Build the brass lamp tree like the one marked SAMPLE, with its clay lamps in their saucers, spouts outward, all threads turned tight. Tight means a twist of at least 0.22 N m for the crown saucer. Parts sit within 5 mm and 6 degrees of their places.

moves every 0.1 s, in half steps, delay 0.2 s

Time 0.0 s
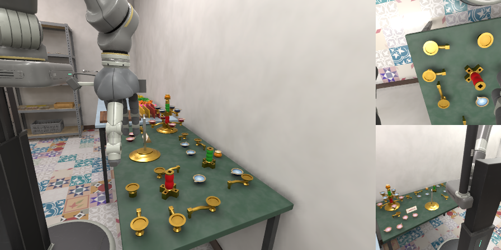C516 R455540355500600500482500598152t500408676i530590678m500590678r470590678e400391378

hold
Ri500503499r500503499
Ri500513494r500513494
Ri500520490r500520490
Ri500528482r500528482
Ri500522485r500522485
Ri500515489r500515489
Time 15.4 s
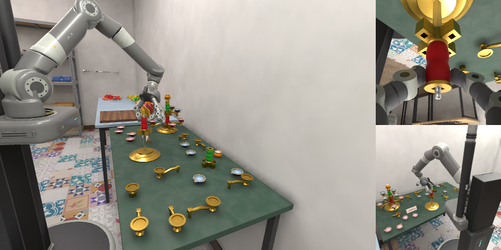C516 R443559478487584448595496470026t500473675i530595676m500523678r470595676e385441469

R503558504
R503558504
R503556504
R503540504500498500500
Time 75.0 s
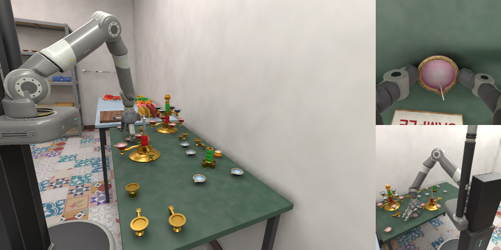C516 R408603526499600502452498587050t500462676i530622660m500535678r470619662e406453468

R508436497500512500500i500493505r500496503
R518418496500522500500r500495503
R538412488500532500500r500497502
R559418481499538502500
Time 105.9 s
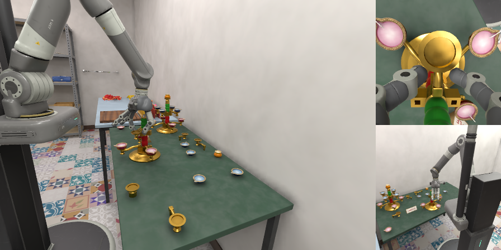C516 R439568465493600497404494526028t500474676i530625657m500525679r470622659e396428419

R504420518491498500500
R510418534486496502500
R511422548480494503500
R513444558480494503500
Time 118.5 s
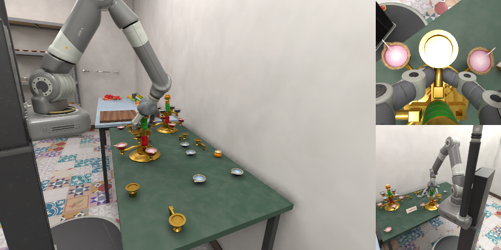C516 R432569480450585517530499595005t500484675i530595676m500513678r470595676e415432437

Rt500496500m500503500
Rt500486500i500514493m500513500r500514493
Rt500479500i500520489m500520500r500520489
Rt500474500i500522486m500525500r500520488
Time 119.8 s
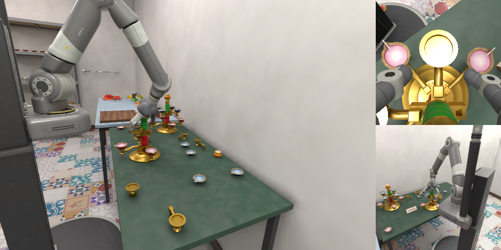C516 R432569480450585517530499595067t500454676i530624657m500544678r470625657e415432437

R500492500
R500470500
R503446499500498500500
R509432496498490495500
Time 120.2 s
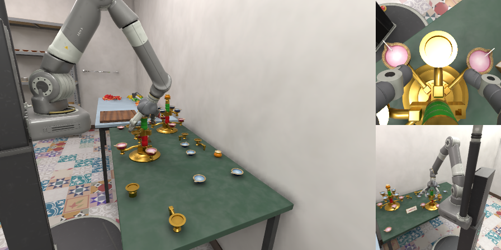C516 R432568480450585517530499595067t500454676i530624657m500544678r470624658e415432437

R517430493497478487500
R535432493496470485500
R550440494496466485500
R565464499497464483500
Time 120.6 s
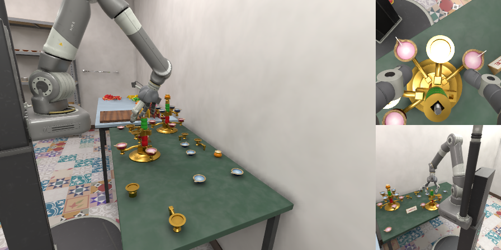C516 R435553478454588511519498598067t500454676i530624657m500544678r470624658e404426436

R573490510500462482500
R576516523501456480500
R579538531504448479500
R575554538506444479500
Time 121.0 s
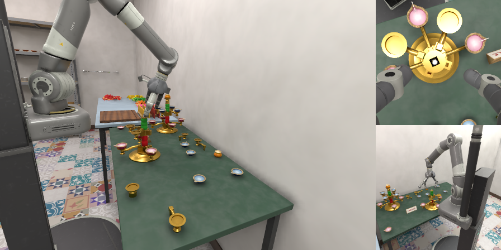C516 R450547479465594499490498600067t500454676i530624657m500544678r470624658e403426438

R571562545509442478500
R568566548511440479500
R565570549514440480500
R565572549517440480500
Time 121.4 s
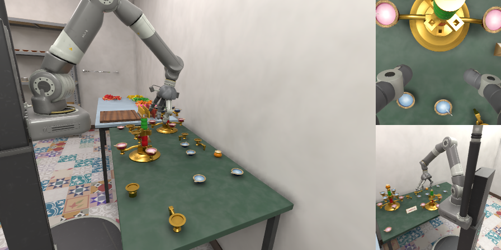C516 R466559488481598492449497586067t500454676i530624657m500544678r470624658e415433443

R566572547518440482500
R565574549521442486500
R567576549522446488500
R562572545521454490500
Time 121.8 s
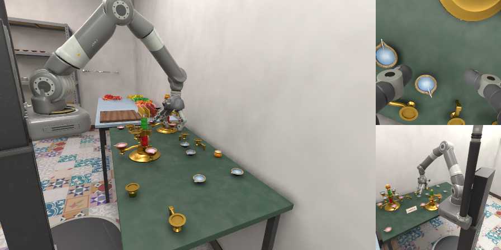C516 R481575498496600498416497555067t500454676i530624657m500544678r470624658e427442446

R555564541518462491500
R543550531514474494500
R529536522511484496500
R515518510
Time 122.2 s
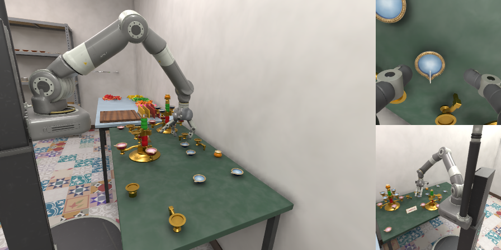C516 R494589508500599511403497524067t500454676i530624657m500544678r470624658e441456445

hold
hold
R498500499
R500504500
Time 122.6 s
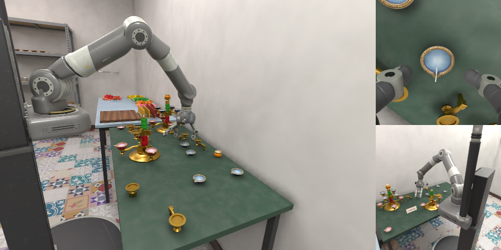C516 R497593510500599514402497519067t500454676i530624657m500544678r470624658e445462444

R499522502500502500500
R500540504500506500500
R500542504
R501534503
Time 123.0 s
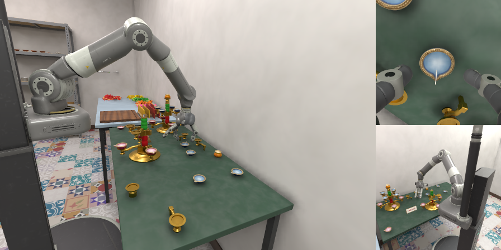C516 R497596510500599514402497521067t500454676i530624657m500544678r470624658e445463444

R502520501
R499512502
R499506502
hold
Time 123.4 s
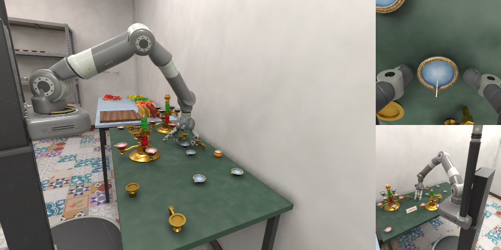C516 R497602511500599514403497522067t500454676i530624657m500544678r470624658e448467446

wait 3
Rt500504500m500496500
Rt500512500m500488500
Rt500503500i500499501m500495499r500500499
Rt500502500i500501500m500498500r500501499
Rt500501500m500498500
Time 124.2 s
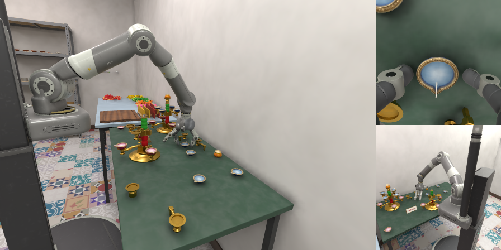C516 R497603511501599514403497522061t500456676i530624657m500541678r470624658e448468447

Rt500504499i500498502m500493499r500502498
Rt500508499i500493506m500488498r500498502
Ri500493506r500493506
R500496500t500507499i500492506m500490498r500491507
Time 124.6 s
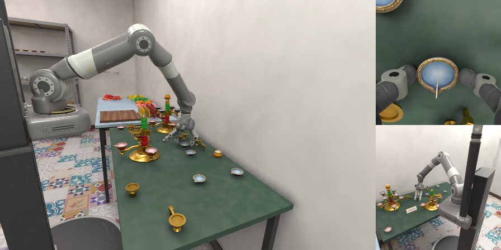C516 R497603511501599514403497522054t500459676i530625657m500537678r470622660e448468447

R500480500t500507499i500492506m500490498r500491507
R496462500500504500500i500492506r500493505
R475450501500528500500i500492505r500495503
R454446502500552500500i500492505
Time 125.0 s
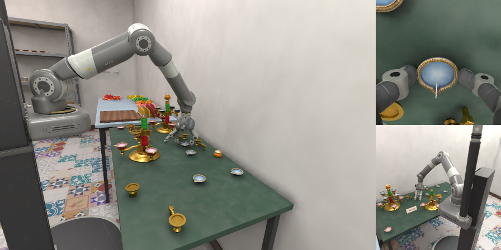C516 R497601511501599514403497522051t500461676i530615664m500535678r470613667e447467446

R443444502499570502500i500492505r500496502
R442444500499578502500i500492505r500494503
R445444497499582502500i500492505r500493504
R446446495497584501500i500494503r500493504
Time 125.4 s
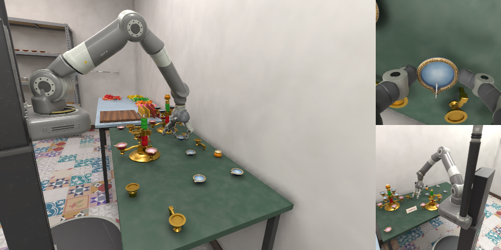C516 R489590511505599513416497554051t500461676i530606671m500535678r470607670e437453449

R449450494497584501500r500494503
R454452494499584502500
R457452492499586502500i500498501
R457454492499586502500i500497501r500497501
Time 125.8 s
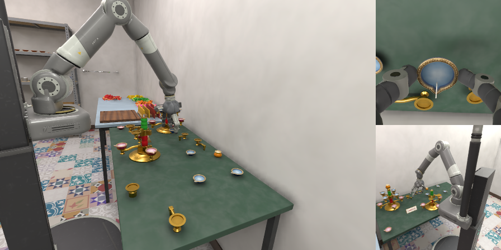C516 R477578510512599507465497594051t500461676i530598675m500535678r470600674e419439457

R457456492499584502500
R461456489497584501500
R462458487497586501500
R461458489499586502500
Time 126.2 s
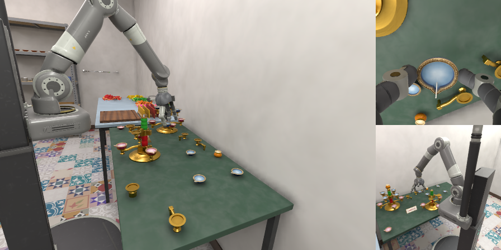C516 R468568508513599499529497596051t500461676i530595676m500535678r470595676e404432461

R462458487499584502500
R462458486500584500500
R462460483500586500500
R462460483499586502500
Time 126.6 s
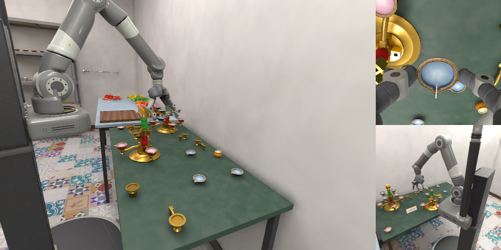C516 R459558505510599491581497558051t500461676i530595676m500535678r470595676e394428461

R461462480499584502500
R459464479499584502500
R458464477499584502500
R457466474500584500500
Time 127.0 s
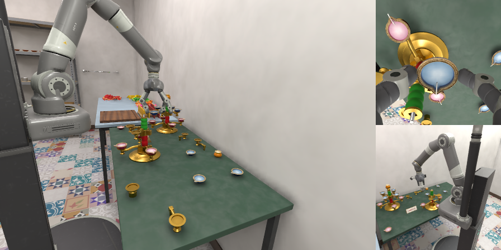C516 R450549501502599488600497496051t500461676i530595676m500535678r470595676e387424457

R455474470500584500500
R452482467499582502500
R451496464499580502500
R451510464499578502500
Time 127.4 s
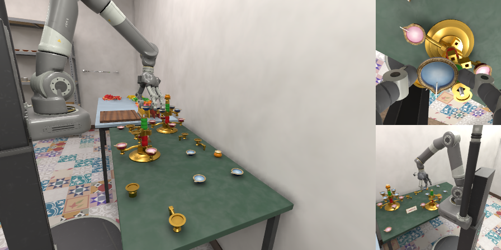C516 R440542496495599489578497437051t500461676i530595676m500535678r470595676e380421449

R454528463500578500500
R459544466498578499500
R466556469497574501500
R472558475500564500500
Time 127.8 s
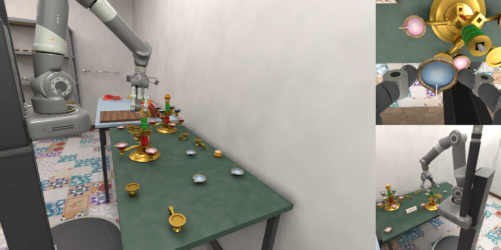C516 R430545488489599495527498404051t500461676i530595676m500535678r470595676e374419441

R480548481500548500500
R487532487500532500500
R492516494500516500500
hold
